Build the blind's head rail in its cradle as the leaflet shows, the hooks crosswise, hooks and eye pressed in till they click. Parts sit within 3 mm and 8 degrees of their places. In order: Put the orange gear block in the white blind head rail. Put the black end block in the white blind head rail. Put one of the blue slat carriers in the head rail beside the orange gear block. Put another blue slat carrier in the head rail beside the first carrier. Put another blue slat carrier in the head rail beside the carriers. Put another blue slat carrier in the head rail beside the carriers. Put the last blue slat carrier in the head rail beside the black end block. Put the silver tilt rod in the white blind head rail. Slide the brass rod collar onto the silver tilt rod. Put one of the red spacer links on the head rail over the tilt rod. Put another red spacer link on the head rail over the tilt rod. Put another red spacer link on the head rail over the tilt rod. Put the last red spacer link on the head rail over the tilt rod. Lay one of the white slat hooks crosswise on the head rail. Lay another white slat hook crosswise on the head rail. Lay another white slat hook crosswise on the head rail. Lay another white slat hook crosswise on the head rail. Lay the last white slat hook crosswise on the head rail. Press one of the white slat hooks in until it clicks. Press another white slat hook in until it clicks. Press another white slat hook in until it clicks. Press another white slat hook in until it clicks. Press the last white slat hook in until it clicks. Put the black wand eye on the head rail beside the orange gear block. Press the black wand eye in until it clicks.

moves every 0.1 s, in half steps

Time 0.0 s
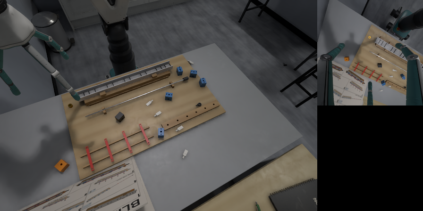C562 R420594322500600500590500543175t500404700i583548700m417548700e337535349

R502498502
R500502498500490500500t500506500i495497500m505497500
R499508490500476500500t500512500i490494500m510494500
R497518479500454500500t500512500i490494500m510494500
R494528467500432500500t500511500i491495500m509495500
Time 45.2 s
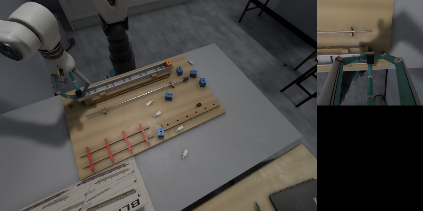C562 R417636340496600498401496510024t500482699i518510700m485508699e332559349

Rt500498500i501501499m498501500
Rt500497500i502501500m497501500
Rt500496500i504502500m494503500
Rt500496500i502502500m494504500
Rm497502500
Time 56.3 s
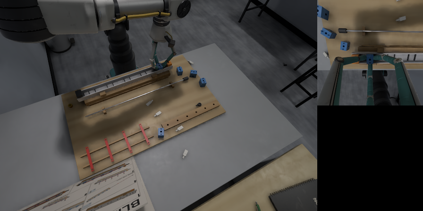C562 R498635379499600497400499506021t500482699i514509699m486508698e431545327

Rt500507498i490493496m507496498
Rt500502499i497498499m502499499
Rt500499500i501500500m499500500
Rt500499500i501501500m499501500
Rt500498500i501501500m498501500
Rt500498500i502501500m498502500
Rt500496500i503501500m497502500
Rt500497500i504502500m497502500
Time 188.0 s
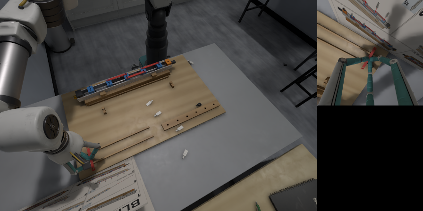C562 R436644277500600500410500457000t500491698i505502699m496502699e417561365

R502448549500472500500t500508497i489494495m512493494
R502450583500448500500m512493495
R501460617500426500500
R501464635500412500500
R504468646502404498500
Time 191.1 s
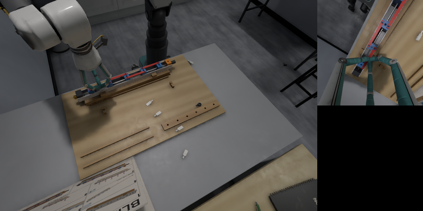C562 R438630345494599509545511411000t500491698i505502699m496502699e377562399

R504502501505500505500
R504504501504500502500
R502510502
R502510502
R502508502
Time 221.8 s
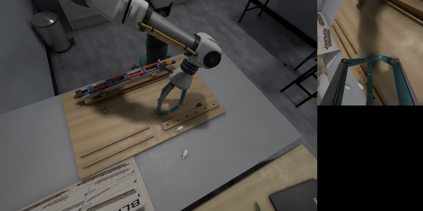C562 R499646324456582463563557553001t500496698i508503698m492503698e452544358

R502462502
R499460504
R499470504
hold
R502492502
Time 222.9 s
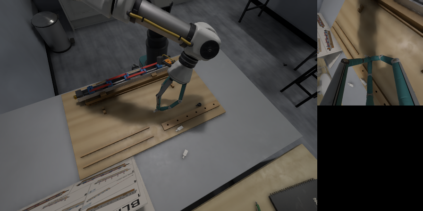C562 R498639327463587467567549555001t500496698i508503698m492504699e446540360

R455454555536506436500
R447452566544508425500e271540572
R445454572549508419500
R442458575551510418500
R444460576553510416500
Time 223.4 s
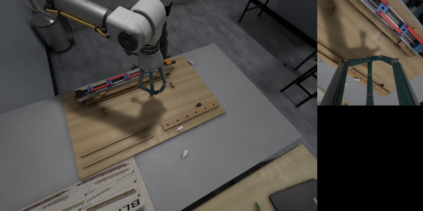C562 R491632342510599497582493557001t500496698i508503698m492504699e404548374

R442466575555510418500
R442470577555510418500
R442474577557508421500
R442478577557508421500
R446486578556506422500
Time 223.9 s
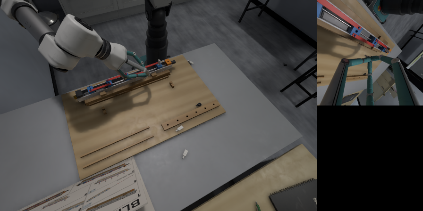C562 R483625359560575529564434539001t500496698i508503698m492504699e377564399

R450496572554506428500
R460510557542504443500
R473520539529504461500
R487520523517502478500
hold
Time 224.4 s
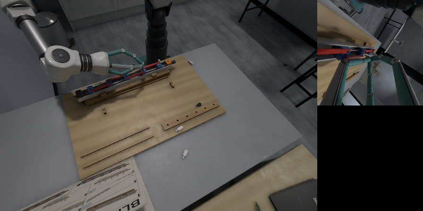C562 R478626369580543541539410519001t500496698i508503698m492504699e371568411

hold
hold
hold
R503498504496500503500
R505500505493500509500
R507500507490500513500
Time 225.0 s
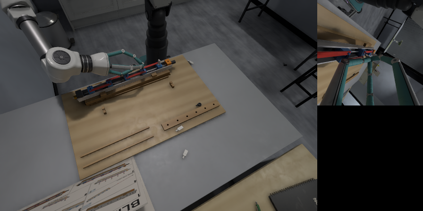C562 R478626369580544540540410519001t500496698i508503698m492504699e370568411

R507500507490500513500
R505502507493500511500
R504504502495500507500
R502508502
R500510502
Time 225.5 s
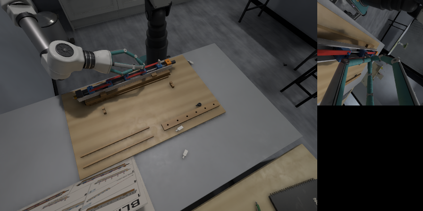C562 R478628370577551538546414523001t500496698i508503698m492504699e370568412

R498510502
R494506499
hold
hold
R500498502
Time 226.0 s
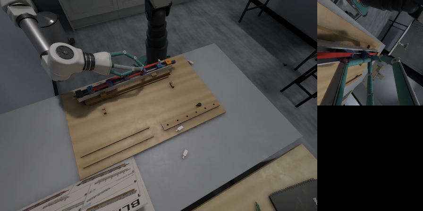C562 R478629369577551538546414523002t500496698i508503698m492504699e370568412

hold
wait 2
Rt500500499i496499499m504499499
Rt500495500i500501500m500501500
Rt500490501i504503501m496503501
Rt500490502i505504501m495504501
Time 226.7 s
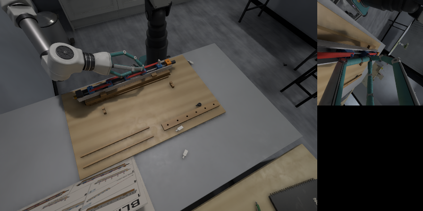C562 R478630369577551538546414523010t500489699i510505699m490505699e370568412

hold
Rt500497500
hold
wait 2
R486484496496498499500e499506506
R477468489490492499500e499506508
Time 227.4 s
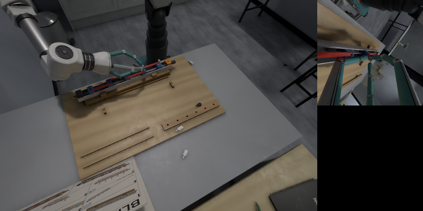C562 R477629369577552538546414524018t500484699i513507699m487507700e370568412

R487458492472480496500
R510456503454466494500
R533458512438452492500
R544460516433444491500
R548462518431438491500
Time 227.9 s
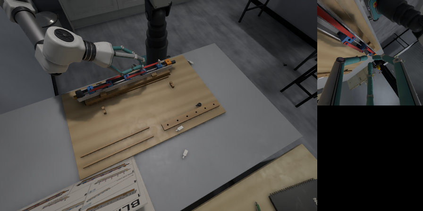C562 R479622369569562538531427561018t500484699i513507699m487507700e371568410

R548462518431434491500
R550464520433430491500
R550468518437428490500
R552472521441426490500
R552478519443424491500
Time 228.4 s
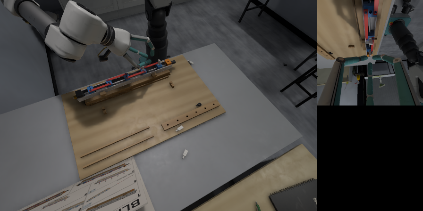C562 R488617372554575538490461592018t500484699i513507699m487507700e376564400

R554484521447422491500e544470437
R554488521449420491500
R556494521453418492500
R558498523455416492500
R557502523459416493500
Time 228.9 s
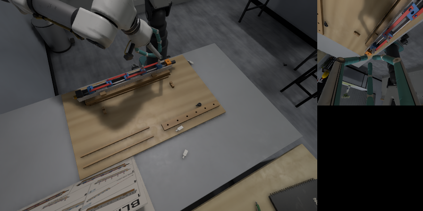C562 R497616376538585536439493579018t500484699i513507699m487507700e387558387

R559504524461414493500
R558506523465412493500e581470436
R559506524469410494500e589466437
R559506524472408494500
R559506524476408495500
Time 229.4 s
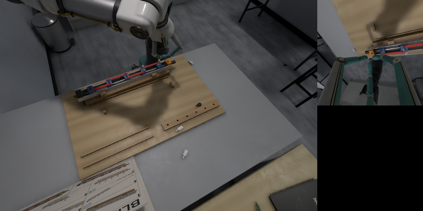C562 R507618379520592534405510530018t500484699i513507699m487507700e404551373

R560506522480408495500
R560506522482408496500
R560508522486406496500e609486455
R558508523490404497500e614490460
R559508524494404499500e617492465
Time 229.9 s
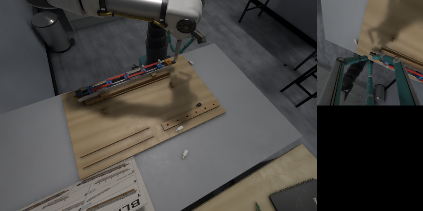C562 R517620383501595531407512466018t500484699i513507699m487507700e426548363

R559508524498404500500e617494470
R559508524502406500500
R559510524506406499500
R558510523508406499500
R558512523512406500500
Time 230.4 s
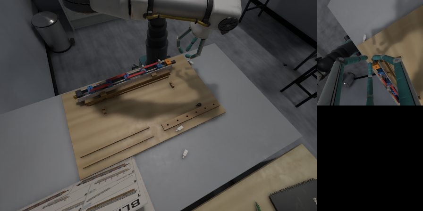C562 R528622387482594528446514417018t500484699i513507699m487507700e450548358

R556516523516406502500
R554520523520406503500e617524503
R552526521524406505500e614526508
R548528520528408506500e611524514
R546532518530410506500e610512522
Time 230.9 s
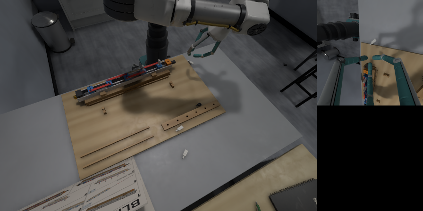C562 R537627390463590524504527404018t500484699i513507699m487507700e474552358

R546534520533412506500e605502528
R544538518538412505500e607494534
R544540518542414505500e608494540
R542542515545416508500e604514541
R540542515547418508500e601534543
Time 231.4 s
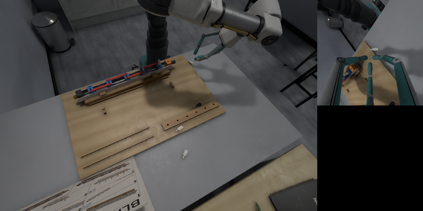C562 R544634392446582521552552432018t500484699i513507699m487507700e495552365

R540544517549420508500
R538542517549426508500
R532534516543438508500
R525526513535452507500
R515514508522470505500
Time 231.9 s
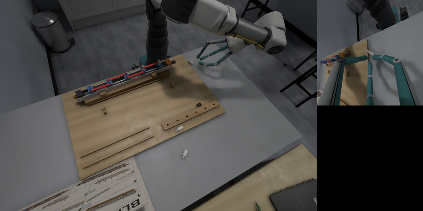C562 R550641395433573517569569478018t500484699i513507699m487507700e512562372

hold
hold
hold
hold
R491510509500502500500
R480520516500504500500
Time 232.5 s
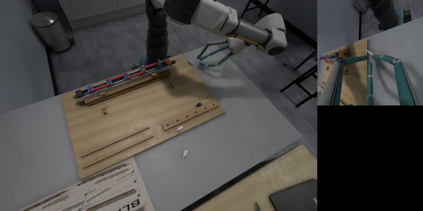C562 R550642395432572517570570483018t500484699i513507699m487507700e514564374

R469530522
R465532522500504500500
R467532518
R470528512
R481520510
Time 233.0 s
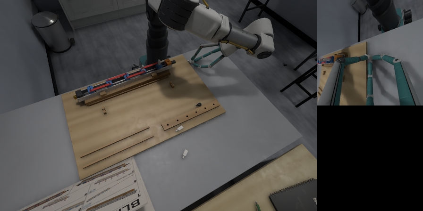C562 R544648398433572518569570481018t500484699i513507699m487507700e509567371

hold
hold
hold
Rt500502500i498499500m503499500
Rt500504500i496498500m505498500
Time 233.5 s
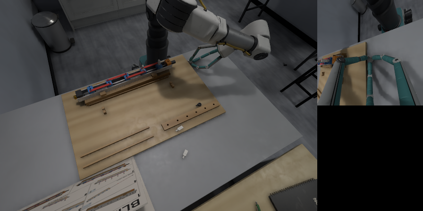C562 R543649399433572518569570481015t500485699i512506699m488506699e508568370

Rt500504500
Rt500504500i500501500m501500500
Rt500505500
R500498502
Rt500506500
Rt500506500
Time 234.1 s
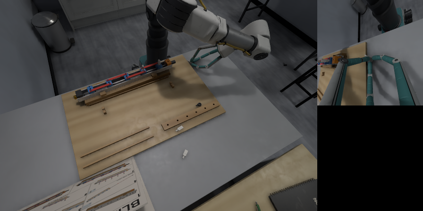C562 R542649399433572518569570481009t500493700i512507699m489506700e508568370

Rt500505500
Rt500503498i495498498m506497498
Rt500506497i490494497m511494496
Ri491495497m509495496
Rt500504499i492496498m509496497
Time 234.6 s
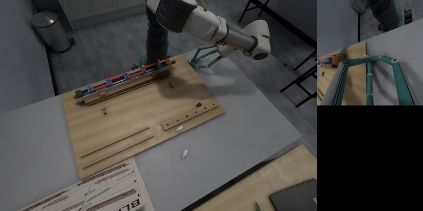C562 R542649399433572518569570481001t500497698i508503698m492503698e508568370

Rt500505498i492497497m509496497
hold
hold
R500496502
R500486502t500501500i496499499m505498499
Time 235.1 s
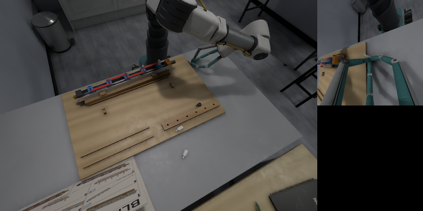C562 R542649399433572518569570481000t500498698i508503698m492503699e508568370

R500474502t500501500i497500499m504499499
R502464502t500501500
R501462504
R502472502t500501499
hold
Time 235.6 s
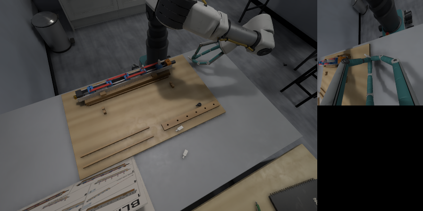C562 R542643399433572518569570481001t500497698i508504698m492504699e507565370

R500492502
Rt500501500
hold
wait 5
R494492499490512499500e485486492
R485484494480526495500e468472482
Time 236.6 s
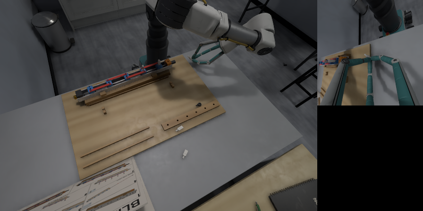C562 R542643399433572518569570480001t500497698i508504698m492504699e507564370

R473474489469544492500
R464466485459558489500
R458462485455570488500
R454460482453576488500
R454460482457582490500e389440468
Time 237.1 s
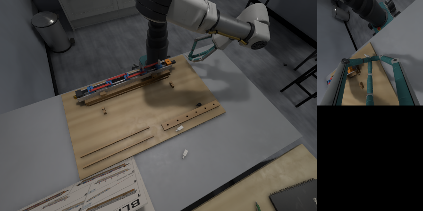C562 R536638396446581522558555439001t500497698i508504698m492504699e492554363

R452460482459584491500
R452460482463586491500
R452462482467588492500
R450464480470590494500
R450468480474590495500e372466496
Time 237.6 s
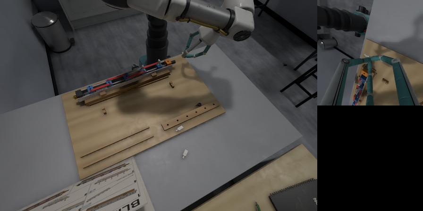C562 R528631392465590526514532406001t500497698i508504698m492504699e468544359

R448472479478592495500e373470502
R448474479482592496500e368472509
R444478479486592496500
R444478477490592497500
R442482479494592499500
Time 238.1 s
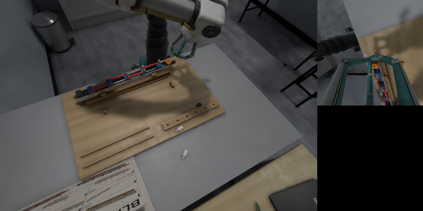C562 R519627388486594530456521413001t500497698i508504698m492504699e442539361

R442484477498594500500
R444484477502594500500e366510539
R442484479506594501500e367516546
R442484479510592501500e374518553
R444486479514592502500
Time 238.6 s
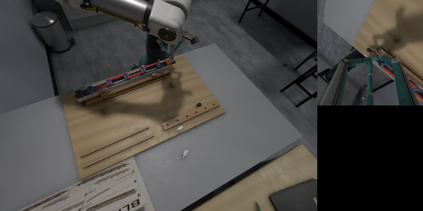C562 R509624383507594534413522456001t500497698i508504698m492504699e416541368

R444486477518592504500
R444486477522590505500
R443486477526590505500
R442486479530588504500
R443488477534586504500
